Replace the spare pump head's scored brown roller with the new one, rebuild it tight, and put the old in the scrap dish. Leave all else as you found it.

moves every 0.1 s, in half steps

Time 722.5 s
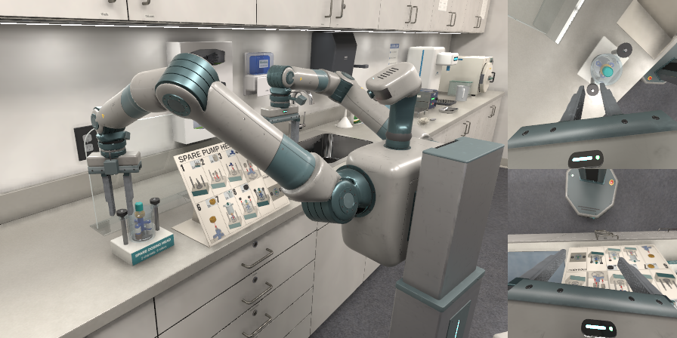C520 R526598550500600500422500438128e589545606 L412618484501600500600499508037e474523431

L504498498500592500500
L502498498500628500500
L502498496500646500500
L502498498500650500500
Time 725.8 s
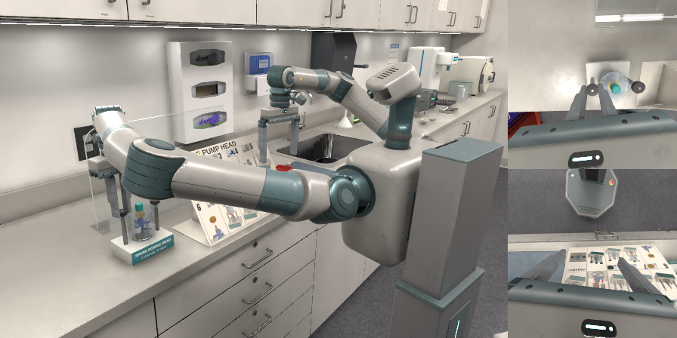C520 R526598550500600500422500438128e589545606 L412618484500600500558500582026e459558413

L504496500500464500493
L504496500500418500504
L504496500500378500500
L504496500500356502500
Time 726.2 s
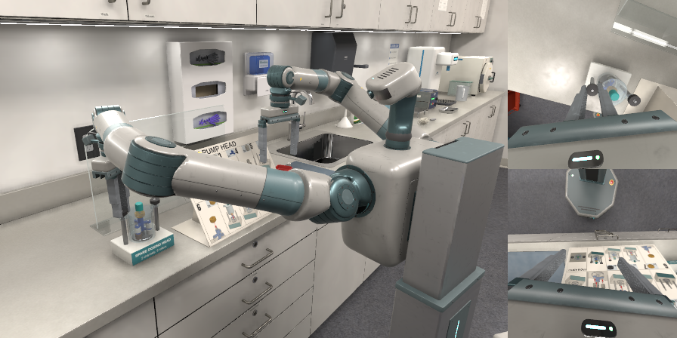C520 R526598550500600500422500438128e589545606 L412618484500600500519500598026e459557413

L504496500500350502500e502486506
L504496500500346500500
L504496500500346500500
L504496500500346500500
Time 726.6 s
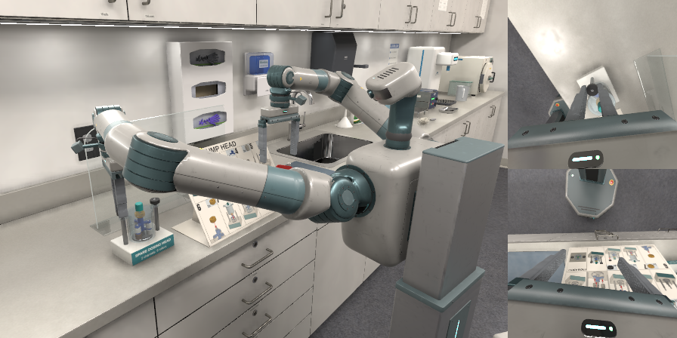C520 R526598550500600500422500438128e589545606 L412618484500600500441500580026e460555413

L504496500500346500500
L504496500500346500500
L504496500500346500500
L502496500500346500500
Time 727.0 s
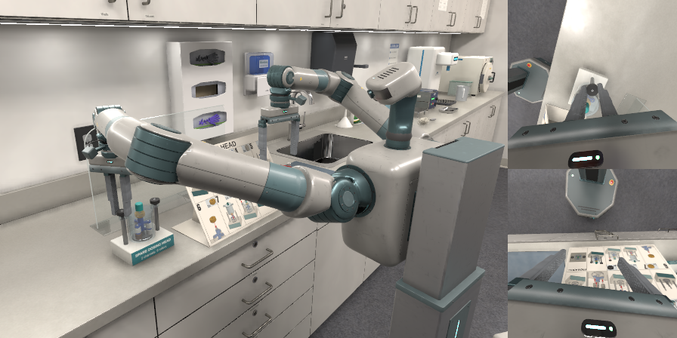C520 R526598550500600500422500438128e589545606 L412618484500600500402500520026e461551414

L502496500500346500500
L502496500500346500500
L502496500498346500500
L502496500500346500500
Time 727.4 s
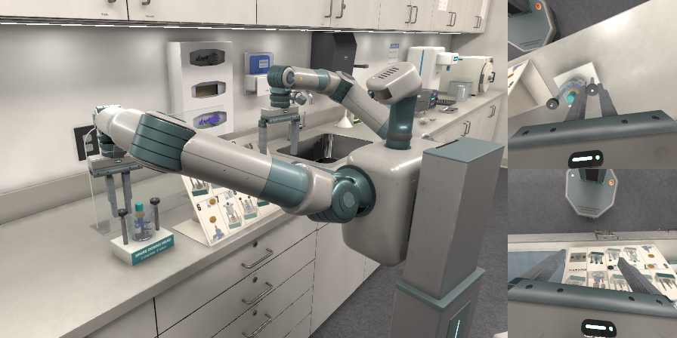C520 R526598550500600500422500438128e589545606 L413618484500600500419500441026e463546415

L502496500500346500500
L502496500500346500500
L502496500500346500500
L502496500500346500500
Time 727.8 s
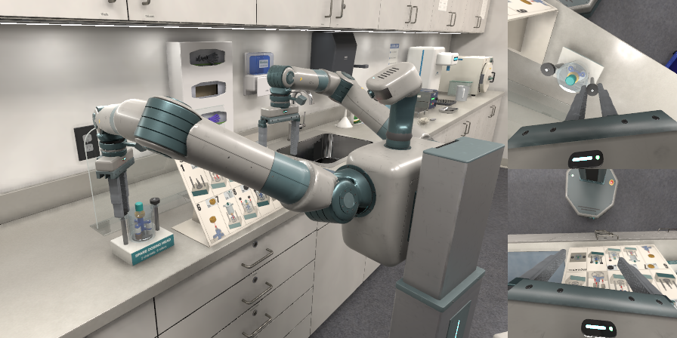C520 R526598550500600500422500438128e589545606 L413618484500600500489500401026e465540418

L502496500500346500500
L502496500500346500500
L502496500500346500500e521448543
L502496500500346500500
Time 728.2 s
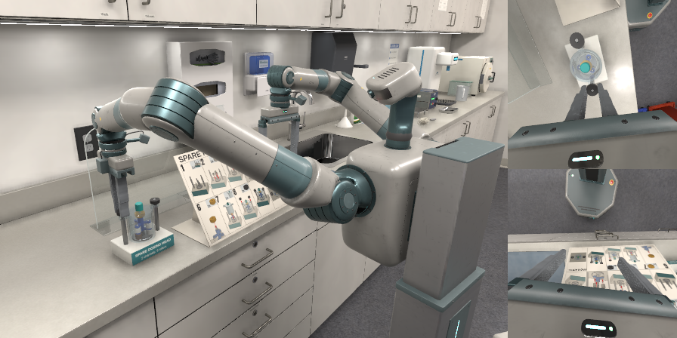C520 R526598550500600500422500438128e589545606 L413618484501600500573499432026e468533422

L502496500500346502500
L502496500500350502500
L502496500500384500500
L502496500500430500500
